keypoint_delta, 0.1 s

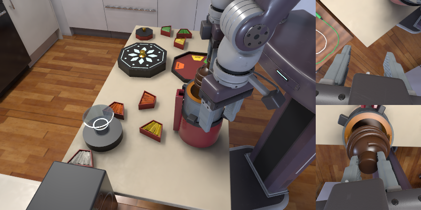R 152 363 507, 1 100 0, -2 0 100, 31. L 133 386 323, 0 100 0, 89 0 45, 58. Base. Camera 678, 0 72 69, 100 0 0

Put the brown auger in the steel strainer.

R499524499498500533500499471 L500500500 B500500500
